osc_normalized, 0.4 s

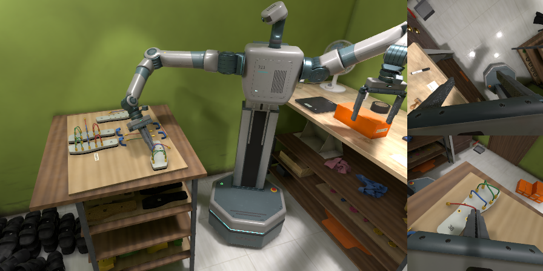R 394 -587 62, 33 52 -79, 87 -50 3, 2. L 472 381 370, 0 0 -100, 0 -100 0, 128. Base. Camera 1527 -205 833, -86 -8 -51, -12 99 4

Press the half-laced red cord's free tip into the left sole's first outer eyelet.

[-0.001, -0.003, -0.003, 0.004, 0.004, -0.001, 0.71, 0.003, -0.004, 0.000, 0.000, 0.000, 0.000, -1.00, 0.000, 0.000, 0.000]
